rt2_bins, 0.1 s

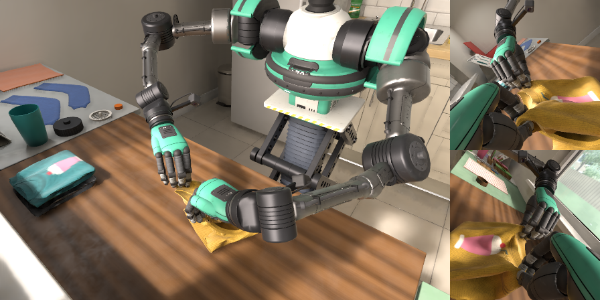R 528 -69 110, 15 30 -94, 41 85 34, 0, tips 17 47 121, 18 60 126, 4 54 124, -12 51 122, -28 53 109. L 567 52 110, -6 -34 -94, 15 93 -34, 0, tips 17 -46 121, 19 -61 126, 3 -58 125, -13 -53 122, -28 -55 109. Base. Camera 874 333 563, -64 -51 -58, -63 78 0

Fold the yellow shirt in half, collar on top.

0 126 129 131 128 128 128 255 128 128 128 128 128 128 128 128 128 128 128 128 128 128 128 126 129 131 128 128 128 255 128 128 128 128 128 128 128 128 128 128 128 128 128 128 128 128 128 128
